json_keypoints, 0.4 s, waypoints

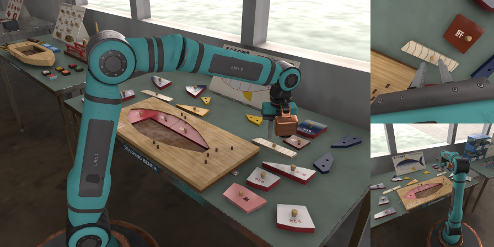R 600 -436 60, 0 0 -100, 48 -88 0, 28. Base. Camera -371 -709 663, 72 49 -49, 55 -83 -3
{"arm": {"points": [600.3, -435.7, 180.2, 588.4, -414.7, 60.3, 611.5, -456.7, 60.2]}, "base": [0.0, 0.0, 0.000]}

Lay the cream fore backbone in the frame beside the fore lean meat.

{"arm": {"points": [599.9, -435.2, 144.8, 587.9, -414.1, 24.9, 610.9, -456.1, 24.8]}, "base": [0.1, -0.1, 0.000]}
